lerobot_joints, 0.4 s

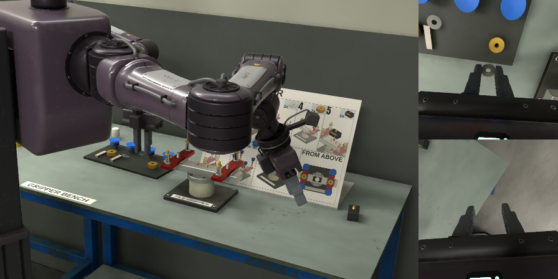R joints 92 96 -91 133 -80 -23 -26, 388 -405 183, 37 -21 -91, -49 -87 0, 44. L joints 97 50 -115 112 -70 -4 -6, 419 213 78, 0 0 -100, 39 -92 0, 22. Torso joints 765. Base. Camera -486 -1145 714, 61 71 -35, 77 -64 3
{"right_j1.pos": 91.8, "right_j2.pos": 96.1, "right_j3.pos": -91.4, "right_j4.pos": 133.3, "right_j5.pos": -79.8, "right_j6.pos": -22.9, "right_j7.pos": -25.8, "right_grip.pos": 40, "left_j1.pos": 96.5, "left_j2.pos": 49.9, "left_j3.pos": -114.8, "left_j4.pos": 112.2, "left_j5.pos": -69.9, "left_j6.pos": -3.6, "left_j7.pos": -6.3, "left_grip.pos": 20, "t1.pos": 765.0, "forward.pos": 0.0, "left.pos": 0.0, "turn_left.pos": 0.0}

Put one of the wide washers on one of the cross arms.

{"right_j1.pos": 91.8, "right_j2.pos": 96.2, "right_j3.pos": -91.4, "right_j4.pos": 133.4, "right_j5.pos": -79.8, "right_j6.pos": -22.9, "right_j7.pos": -25.9, "right_grip.pos": 40, "left_j1.pos": 103.3, "left_j2.pos": 33.3, "left_j3.pos": -113.6, "left_j4.pos": 110.8, "left_j5.pos": -71.0, "left_j6.pos": 4.5, "left_j7.pos": 9.3, "left_grip.pos": 15, "t1.pos": 764.9, "forward.pos": 0.0, "left.pos": -0.1, "turn_left.pos": 0.0}
